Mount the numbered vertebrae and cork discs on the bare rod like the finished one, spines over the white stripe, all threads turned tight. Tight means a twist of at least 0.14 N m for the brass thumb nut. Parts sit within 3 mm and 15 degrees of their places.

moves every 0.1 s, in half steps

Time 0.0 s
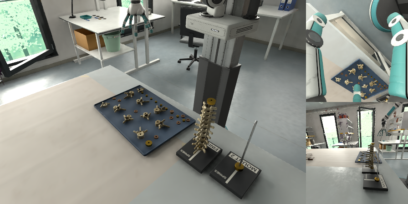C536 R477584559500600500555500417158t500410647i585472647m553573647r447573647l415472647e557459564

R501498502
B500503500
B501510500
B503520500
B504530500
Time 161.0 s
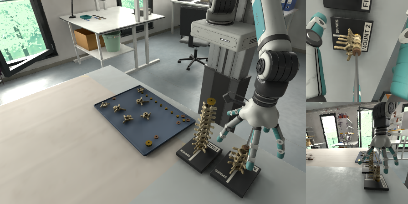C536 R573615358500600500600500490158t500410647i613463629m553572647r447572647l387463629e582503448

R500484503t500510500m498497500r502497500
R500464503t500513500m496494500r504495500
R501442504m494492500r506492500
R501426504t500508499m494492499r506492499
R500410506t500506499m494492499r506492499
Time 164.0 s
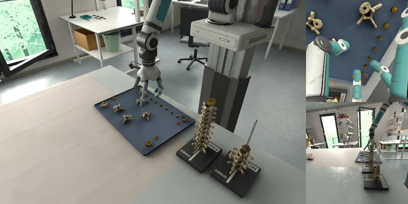C536 R493629450501600500600499504057t500463647i609464632m521530647r479530647l387463629e538482486

R448534565500496500500i503499498
R455528556
R464522544500498503500i503499497
R473516533
R484508521
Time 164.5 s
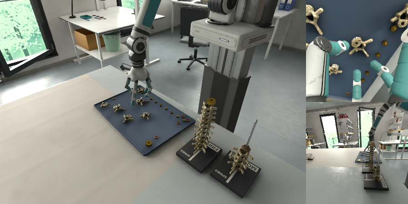C536 R482636463500600500600500507057t500463647i612464630m521530647r479530647l388464630e529488492

hold
hold
hold
R501500502
R501504502t500502500m499498500r501498500
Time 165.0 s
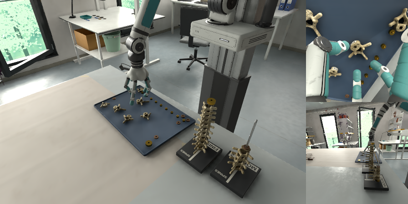C536 R480637464500600500600500506057t500463647i613463629m521530647r479530647l388464630e528488492

R501520502m499499500r501499500
R501536502500498500500t500507498i498501502m496495498r504495498l502500502
R501544502t500502500i500500499m499499500r501499500l500500499
R501542502t500503499i499500500m499498499r501498499
R503534503t500506498i497501503m497495498r503495498l502501502
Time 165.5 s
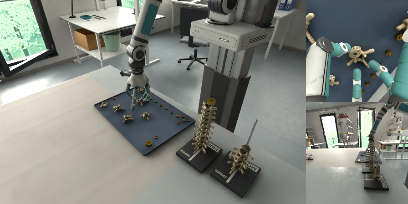C536 R481646464500600500600500507050t500468646i611464630m519527646r481527646l389464631e524495490

R503522503t500501500i501499499m500500501r500500501l498499498
R500510503t500503499i499500501m498497499r502497499l498499498
Rt500496502i502499498m501502502r499502502l496499496
Rm501501501
Rt500499501m500500501r500500501l497499497
Rt500504500m498497500r503497500
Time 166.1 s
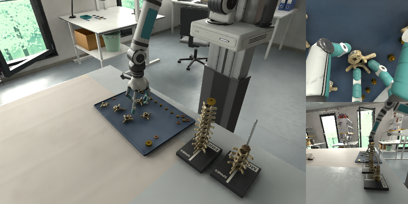C536 R481650464500600500600500507048t500468646i613463629m519526647r481526647l390464632e523498489

Rt500508500m497496500r503496500
Rt500504500m497496500r503496500
R501498502t500504500m497496500r503496500
Rt500504500m497496500r503496500
Rt500501500m499499500r500499500
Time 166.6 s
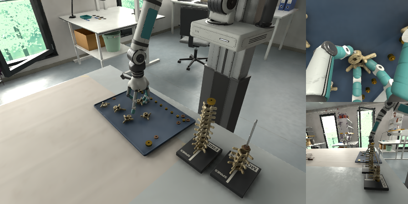C536 R481650464500600500600500507034t500475647i613463629m515521647r485521647l389464631e523498489

Rt500506497i498501502m497495497r503495497l499500499
Rt500512493i494502505m493491494r507490494l502501502
Rt500515492m492489493r508489493l505502504
Ri494502505l507502505
Rt500515492i494502505m492489493r509488493l507502505
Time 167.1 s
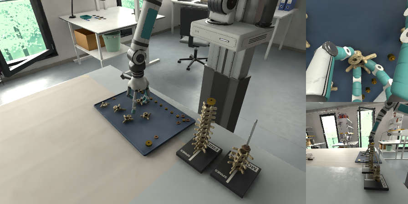C536 R481650464500600500600500507031t500477645i607465634m514519646r486519646l396466636e523498489

Ri494502505m492488493l506502504
Rt500516492i494502504r509488493l506502504
Ri494502504l507502504
Ri494502504m491488493l507502504
Ri493502504l507502504
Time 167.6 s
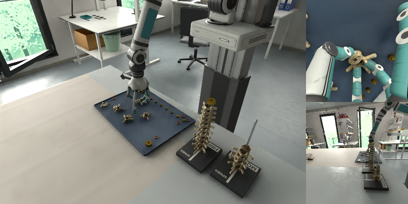C536 R481650464500600500600500507030t500478645i598468640m514519646r486519646l405469642e523498489

R501498502i493502504l507502504
Rt500515492i494502504
Ri494502503
hold
Ri499501500m492489493
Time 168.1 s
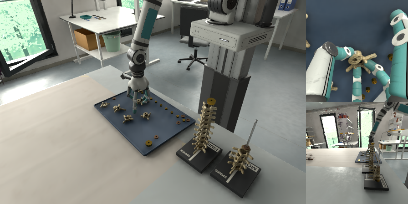C536 R481650464500600500600500507030t500478645i589471645m514519646r486519646l410471645e523497489

Ri499500500r509489493
R501496502
R501490502
R505476496
R511462491
R519448482500502500500
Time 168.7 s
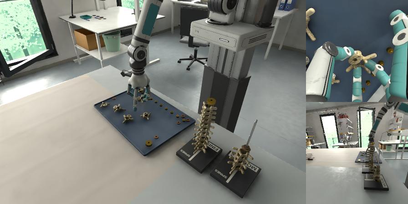C536 R482644463500600500600500507030t500478645i589471645m514519646r487519646l410471645e525494489

R525436474
R535430460500510500500
R546432449500522500500
R553436439500532500500
R555442435499536498500
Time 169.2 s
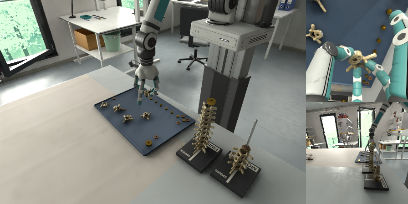C536 R493626449499600500599501488030t500478645i589471645m514519646r487519646l410471645e539482487

R555446435499536498500
R555448438500538497500
R555446438499538498500
R555446435500538500500
R555446435500538500500
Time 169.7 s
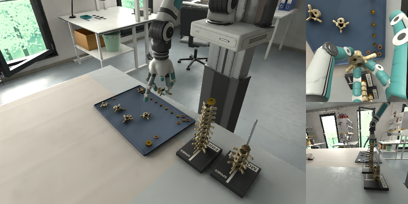C536 R509612431500600501589501455030t500478645i589471645m514519646r487519646l410471645e552475484

R554446436499538498500
R555446438499538498500
R555446438499538498500
R557446437499538498500
R555446435500536500500
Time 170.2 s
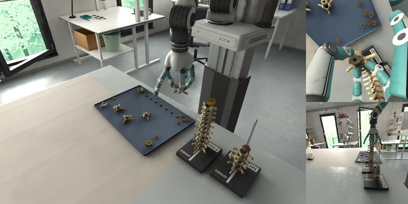C536 R524598412500600500567500426030t500478645i589471645m514519646r487519646l410471645e562471482

R555446435500536500500
R554448436499538498500
R555450438499538498500
R557456437499538498500
R557468434500538500500
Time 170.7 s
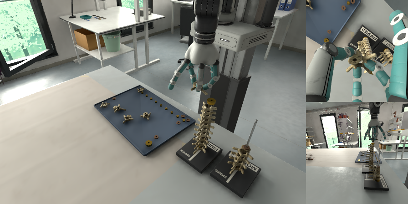C536 R539585394500600500537500407030t500478645i589471645m514519646r487519646l410471645e570471478

R558480433500538500500
R560492431499538498500
R560498431497536500500
R560502431497536500500
R560504431499538498500
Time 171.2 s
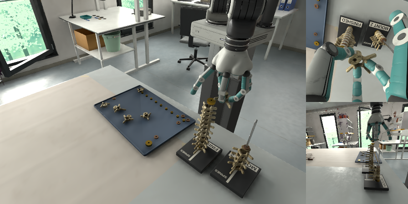C536 R555584374500600500503500400030t500478645i589471645m514519646r487519646l410471645e575478467

R560504434500538500500
R557504437500536500500
R550502442497532500500
R542502451497526500500
R533500464499520498500
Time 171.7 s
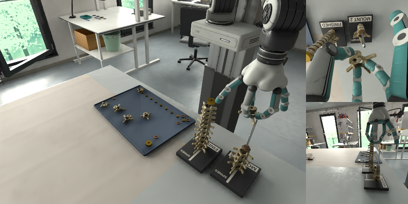C536 R568586358500600500473500404030t500478645i589471645m514519646r487519646l410471645e580490455

R525500474500516500500
R516498484498510501500
hold
R501496504499500498500
hold
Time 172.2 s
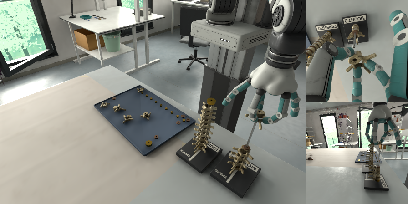C536 R571586355500600500467500405030t500478645i589471645m514519646r487519646l410471645e582494453

R501498504
R505506506
R509518514500502500500
R507520515500506500500m491489493r508488493
R502514509498510501500
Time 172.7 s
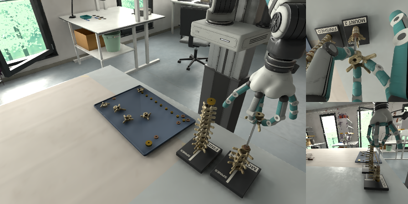C536 R572590356500600500465500406030t500478645i589471645m514519646r487519646l410471645e582494453

R501508504498520501500
R500504503500530500500
R498502504500536500500
R497502505500536500500
R500502506500534500500
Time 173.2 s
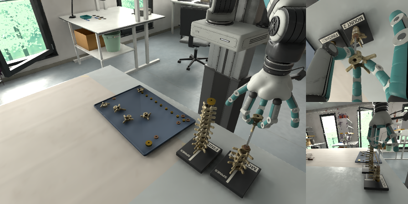C536 R572591356500600500442500419030t500478645i589471645m513519646r486519646l410471645e582494453

R500504506500532500500
R500504506500524500500
hold
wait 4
R501496504
hold
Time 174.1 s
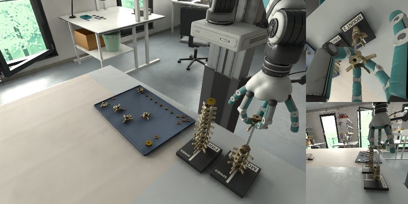C536 R572592357500600500429500430030t500478645i589471645m513519646r486519646l410471645e582494453

hold
R501500504
R501516504
R501536504
R500554503
R500564503
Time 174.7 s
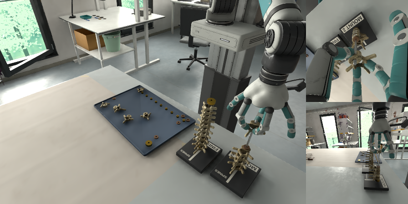C536 R572600357500600501429500430030t500478645i589471645m513519646r486519646l410471645e581497451

R501566504m492489494r509489493
R501560504
R501546504
R500532503
R500514503
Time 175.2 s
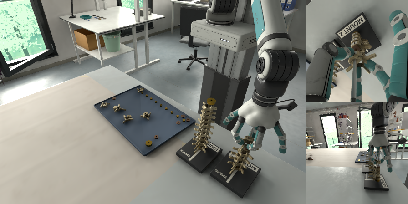C536 R572615357500600501429500430030t500478645i589471645m514519646r487519646l410471645e581504447

R501502504
hold
hold
Rt500514493r509490494
Rt500503499i504499498m498497499r502498499l497499498
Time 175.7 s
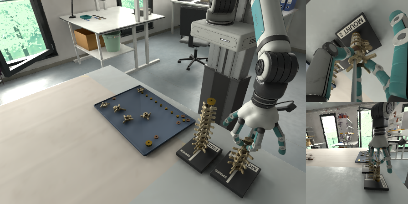C536 R572615357500600500429500430030t500478645i589471645m514519646r487519646l410471645e581504447

Rt500479507i511497494m511515506r489515506l489497493
Rt500450507i518495490m528539506r471539506l483495489
Rt500443503i517495489m536549501r467545502l483495489
Ri512496491r474534498l488496491
Rt500475494i506498495m517523493r483522494l492497493
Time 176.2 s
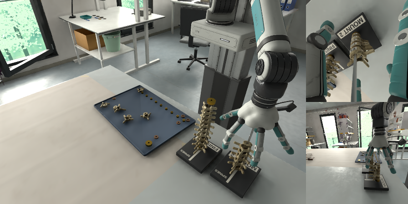C536 R572615357500600500429500430142t500421651i606466635m548566650r455562651l392465633e581504447

Rt500486495i508497493r490513495l495498495
Rt500490496
Ri504499496
hold
Rt500502500r500499500l499500500
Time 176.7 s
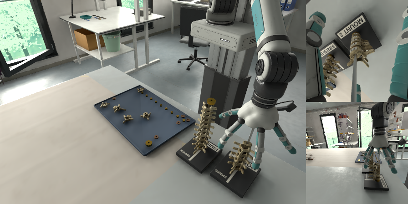C536 R572615357500600500429500430158t500408646i610464632m553572647r447572647l388463629e581504447

R501488502t500509500m497497500r503497500
R501474502t500512500i503499497m495494500r505494500
R501458504t500512500m494491500r506492500
R501448504t500509500m494491500r506491500
R500440503t500507500m494491500r506491500
